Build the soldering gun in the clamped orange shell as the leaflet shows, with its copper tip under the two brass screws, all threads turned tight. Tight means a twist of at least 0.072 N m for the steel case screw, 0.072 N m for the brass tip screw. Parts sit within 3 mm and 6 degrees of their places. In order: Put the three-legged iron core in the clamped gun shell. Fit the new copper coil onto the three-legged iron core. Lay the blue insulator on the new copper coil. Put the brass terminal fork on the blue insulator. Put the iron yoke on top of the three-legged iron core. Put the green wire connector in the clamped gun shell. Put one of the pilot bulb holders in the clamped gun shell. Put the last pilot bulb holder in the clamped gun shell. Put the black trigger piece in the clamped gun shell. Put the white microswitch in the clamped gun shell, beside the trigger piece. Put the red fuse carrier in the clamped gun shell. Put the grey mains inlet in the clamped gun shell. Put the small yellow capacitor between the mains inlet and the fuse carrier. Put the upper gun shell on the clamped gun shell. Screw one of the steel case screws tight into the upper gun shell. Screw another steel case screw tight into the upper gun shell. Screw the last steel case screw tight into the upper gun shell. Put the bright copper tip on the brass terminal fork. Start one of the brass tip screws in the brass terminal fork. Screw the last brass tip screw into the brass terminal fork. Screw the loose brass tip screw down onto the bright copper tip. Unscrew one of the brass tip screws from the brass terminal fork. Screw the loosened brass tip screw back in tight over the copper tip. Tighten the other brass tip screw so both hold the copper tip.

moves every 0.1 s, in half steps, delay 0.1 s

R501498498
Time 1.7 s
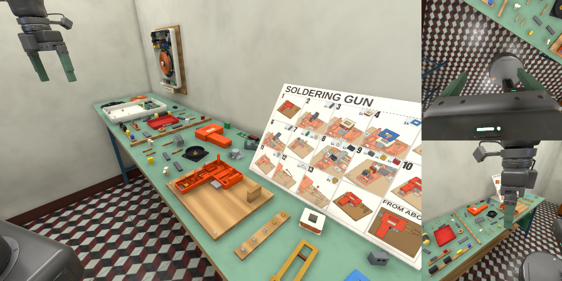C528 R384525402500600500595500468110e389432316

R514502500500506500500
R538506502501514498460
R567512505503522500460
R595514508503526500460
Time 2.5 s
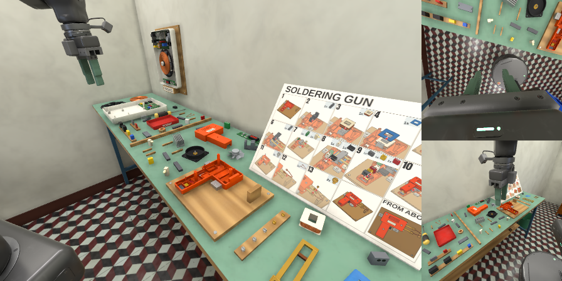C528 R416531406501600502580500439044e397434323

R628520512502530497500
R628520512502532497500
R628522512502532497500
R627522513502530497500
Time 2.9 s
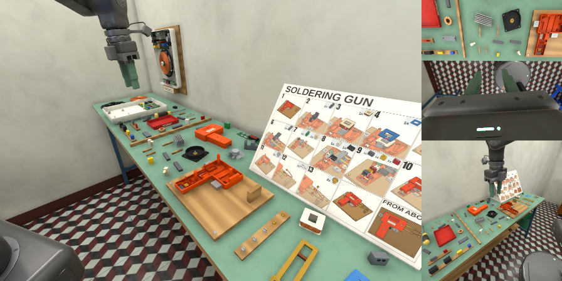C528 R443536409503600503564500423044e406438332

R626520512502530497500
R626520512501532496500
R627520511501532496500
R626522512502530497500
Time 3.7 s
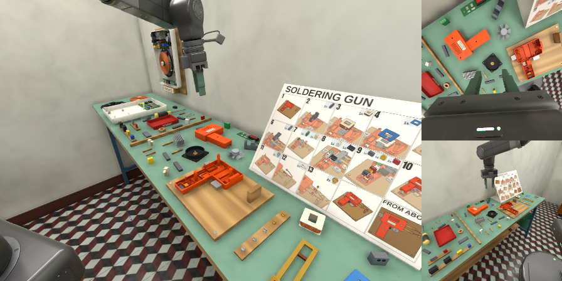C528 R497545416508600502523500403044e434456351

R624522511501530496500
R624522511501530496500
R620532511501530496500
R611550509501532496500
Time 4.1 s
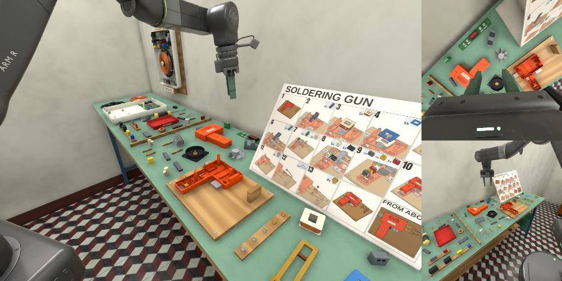C528 R524551419511599500500500400044e450474359

R587570508501532496500
R560582505501530496500
R535576502501528496500
R514560500501524496500
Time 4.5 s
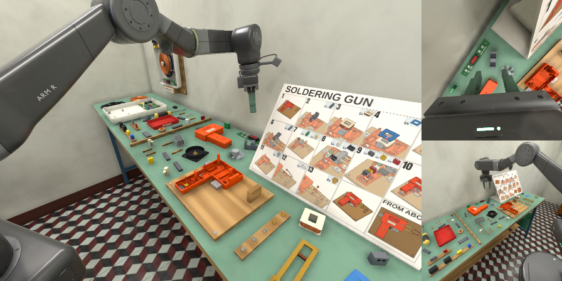C528 R539567421512599497478500403044e461494365

R503534500500516497500
R497512500
R496500499
hold
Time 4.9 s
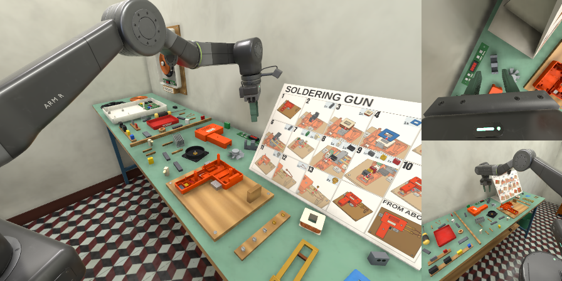C528 R540572421513599496471500404044e461496366

hold
R496508495
R494522488500500500494
R494546488
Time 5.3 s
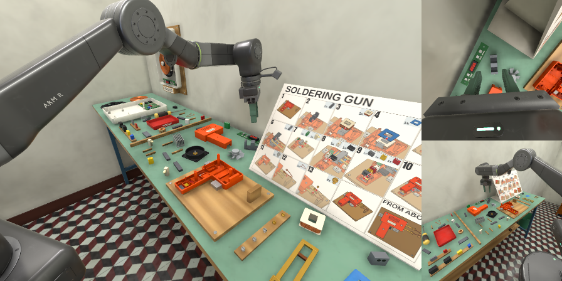C528 R539575420513599496471499404044e461496366

R496568492
R497572498
R497556498
R497530498
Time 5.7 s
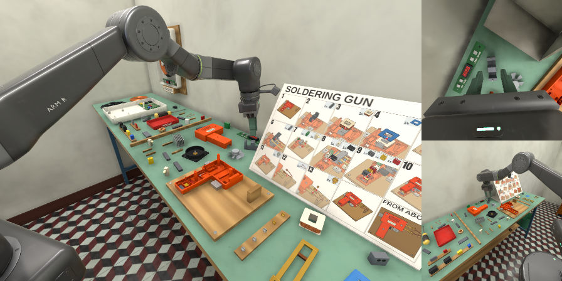C528 R539588419513599495471499404038e463500367

R497512498
hold
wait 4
R497494498
hold
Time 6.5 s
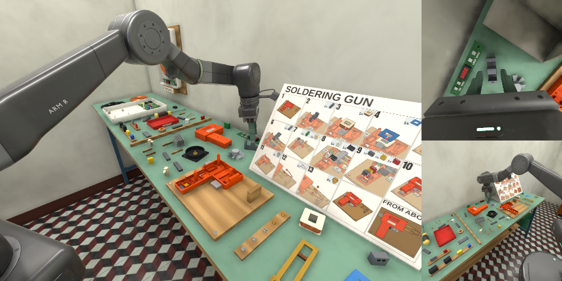C528 R539590419513599496471500404038e463501367

hold
hold
R496508499501500498500
R494520501
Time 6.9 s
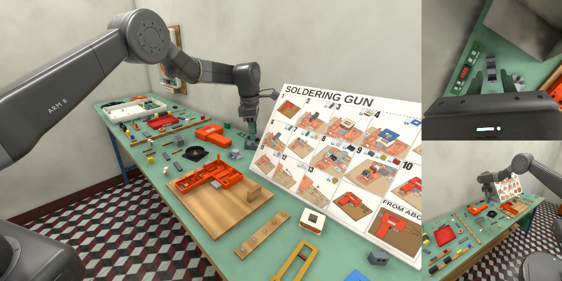C528 R539590419513599496471500404038e463501367

R496534499
R498540499
R498532499
R498520499
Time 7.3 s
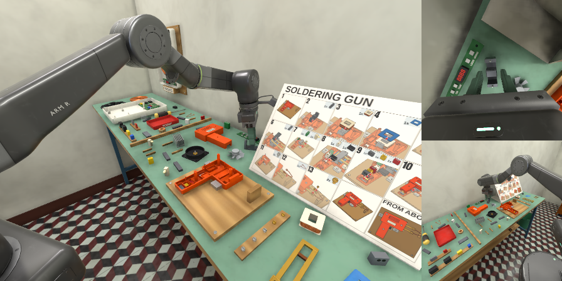C528 R539597419513599496471500404038e463505368

R498510499
R497506498
hold
hold
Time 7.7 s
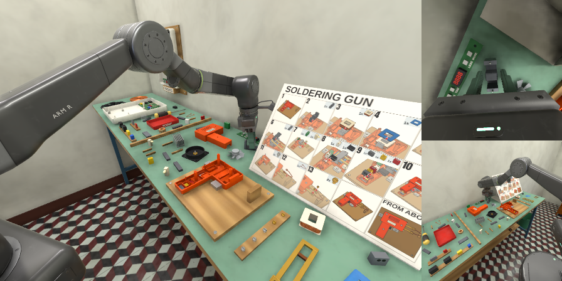C528 R538600419514599496471500404038e464506369

R497498500500500500462
hold
R498498499
hold
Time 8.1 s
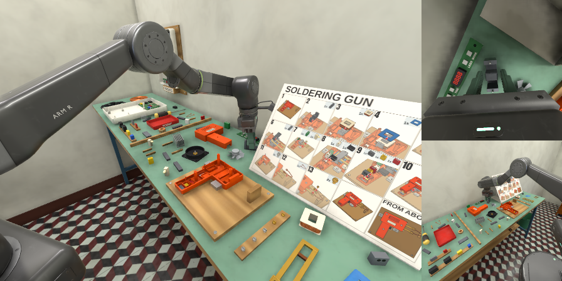C528 R538600419513599496471500404024e464506369

hold
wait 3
R498488499
R498478499
R498464499
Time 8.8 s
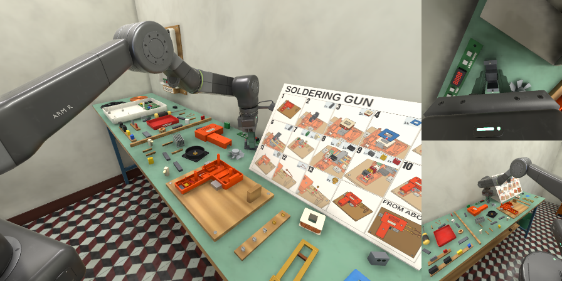C528 R539599419513599496471500404024e463505368

R496452499
R496440499
R497436498
R492440490
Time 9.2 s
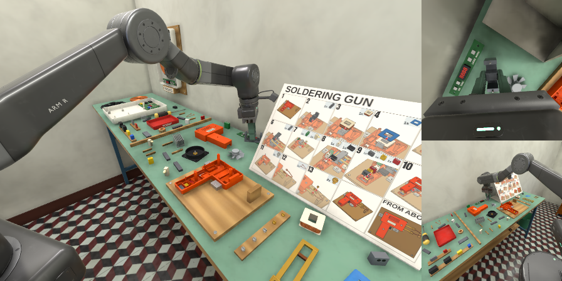C528 R538588419514599496471500404024e462499367

R482450477
R467458457
R452464437
R439476423
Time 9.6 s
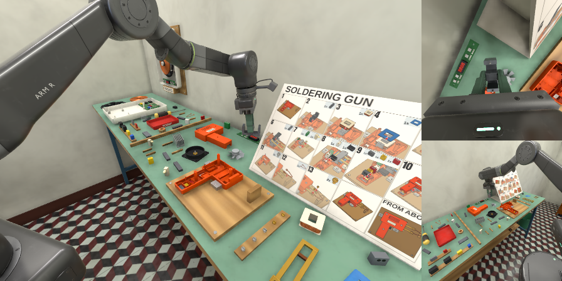C528 R532579411514599496471500404024e458483361

R434486417500498500500
R433494414500484500500
R435496415500468500500
R435498415499446502500
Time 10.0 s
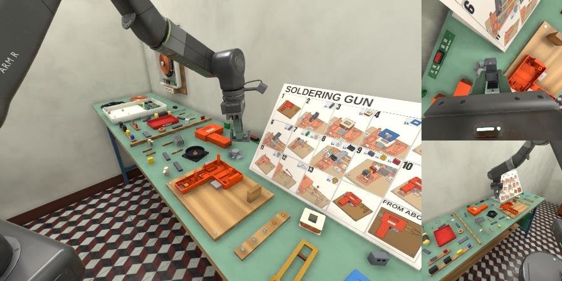C528 R519578393514599499482501402024e450465350

R435500418497426500500
R441504427500418500500
R448510439500420500500
R464516458499428502500
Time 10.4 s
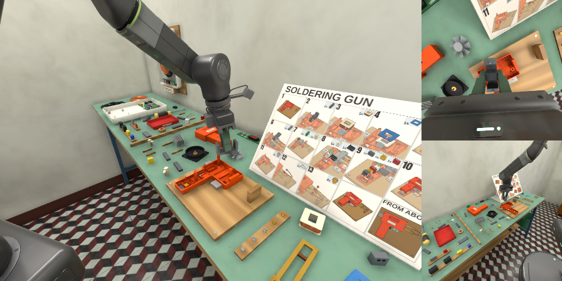C528 R507580377513599506537501407024e445455340

R477518477497442500500
R490510490498466499500
hold
hold
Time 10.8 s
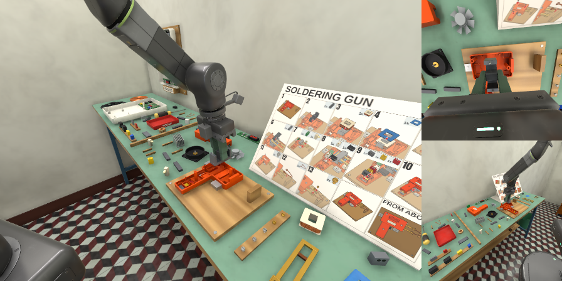C528 R505582374511599509562500421024e445454339

hold
R500508500
R499520502
R497532500
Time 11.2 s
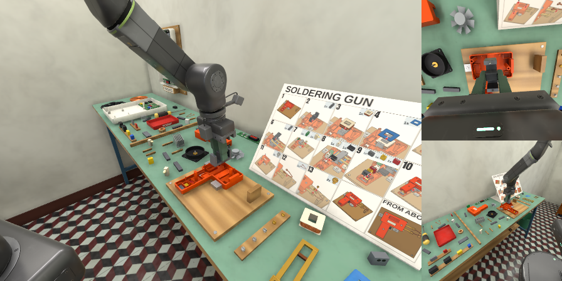C528 R505585374511599509561500421024e446456340

R497536500
R498538499
R498534499
R497526498
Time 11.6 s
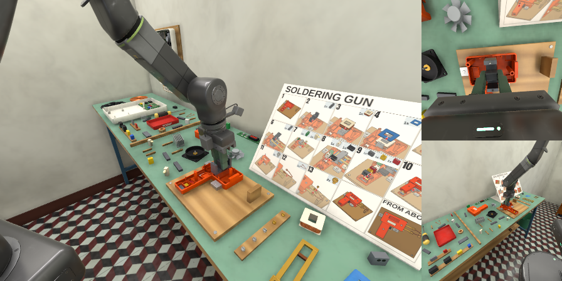C528 R505593374511599508561500421024e450460344

R497516498
R497510498
R497508498
hold
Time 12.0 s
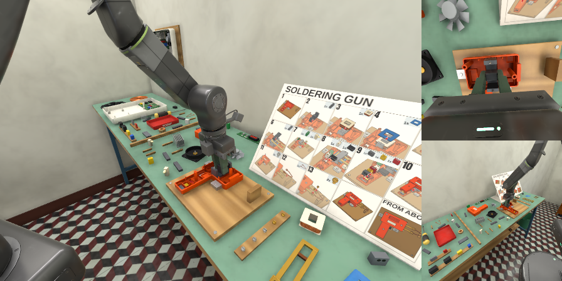C528 R505596375511599509561500421024e451462345

hold
R497500498502500501510
R497500498500500500508
hold
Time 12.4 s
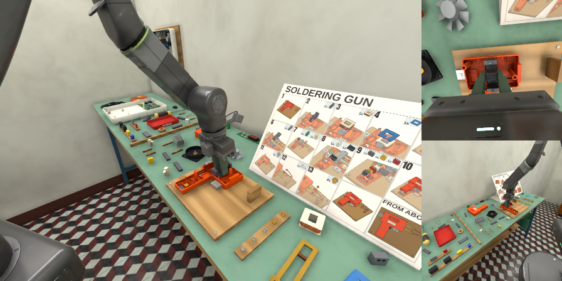C528 R505596374511599509561500421024e451462345

hold
hold
hold
hold
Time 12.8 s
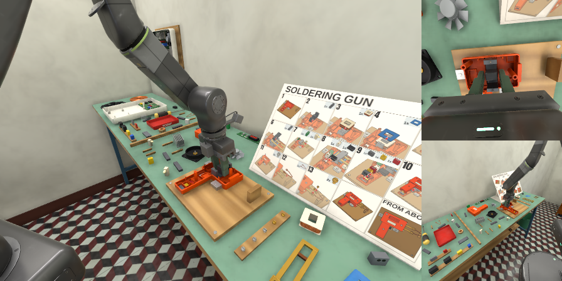C528 R505597374511599509561500421032e451462345

hold
R497486500
R497472500
R498452499
R501442496500504500530
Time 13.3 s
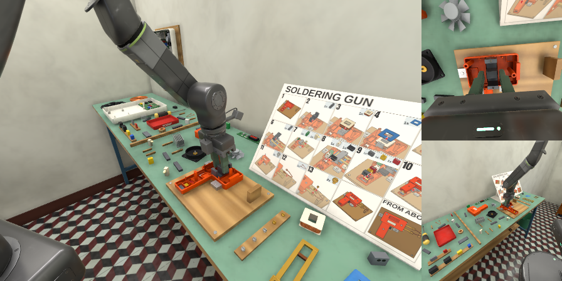C528 R505591374511599509561500421032e449459343

R515448481500516503500
R535462464499530504500
R563474442498544503500
R579484426497552505500
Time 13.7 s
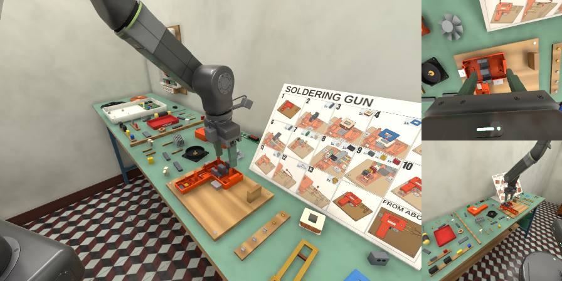C528 R513583368511599506544501410062e450456337

R586494419498556506500
R587498417498556506500
R586498419499556504500
R586498419499556504500
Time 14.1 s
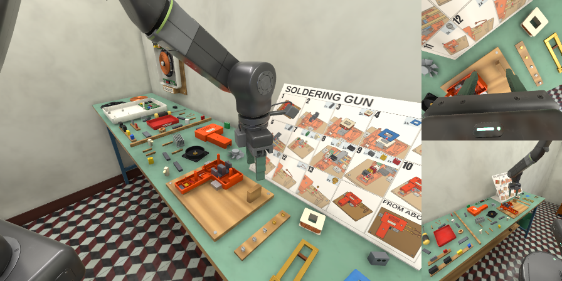C528 R532582351507600501504501400062e462461330

R585502418499554504500
R585506420501554506500
R577516429501556506500
R564526440502554504500
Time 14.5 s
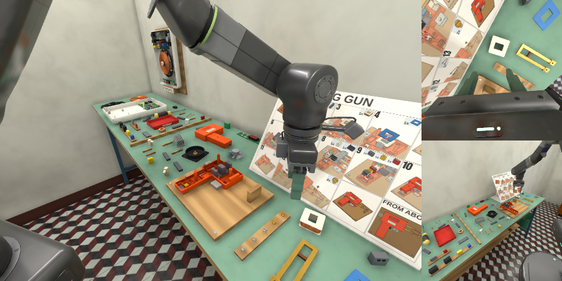C528 R550584335502600499464500407062e475471322

R540534460500548503500
R518532478502538501500
R503518495502522501500
R500504497
